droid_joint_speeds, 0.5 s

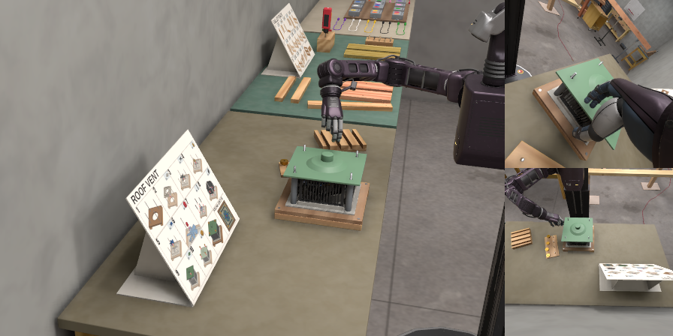R joints 84 41 -77 90 116 -79 -59, 476 -81 174, 1 0 -100, -29 96 0, 45, tips 13 10 105, 20 68 106, 5 68 105, -8 34 55, -17 33 50. Torso joints 675. Base. Camera 264 1825 951, 22 -88 -43, -97 -25 2

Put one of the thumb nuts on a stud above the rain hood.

[0.27, 0.20, -0.93, -0.33, 0.48, 0.11, -1.14, 0.44, 0.000, 0.000, 0.000, 0.000, 0.000, 0.000, 0.000, 0.000, 0.000, 0.000, 0.000, 0.000, 0.000, 0.000, 0.000, 0.001, 0.000, 0.000, 0.000]
